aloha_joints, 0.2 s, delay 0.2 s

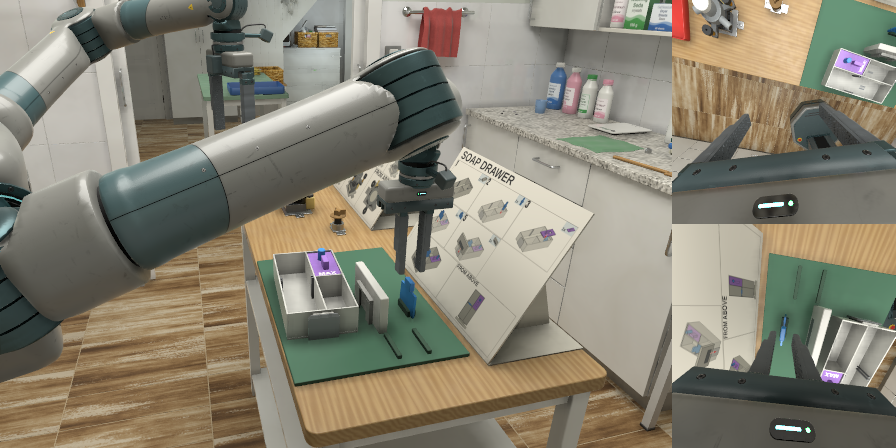R joints 112 19 -125 76 -62 71 -23, 712 -147 108, 0 -1 -100, -93 36 0, 30. L joints 122 46 -99 99 -66 100 -127, 572 278 303, 0 0 -100, 0 -100 0, 128. Torso joints 630. Camera 64 -763 565, 56 73 -39, 80 -60 1
[2.128, 0.798, -1.731, 1.725, -1.153, 1.750, -2.209, 1.00, 1.961, 0.336, -2.180, 1.325, -1.076, 1.242, -0.408, 0.23, 0.630]

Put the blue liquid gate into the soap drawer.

[2.128, 0.798, -1.731, 1.724, -1.153, 1.750, -2.209, 1.00, 1.934, 0.339, -2.188, 1.338, -1.102, 1.202, -0.394, 0.23, 0.630]
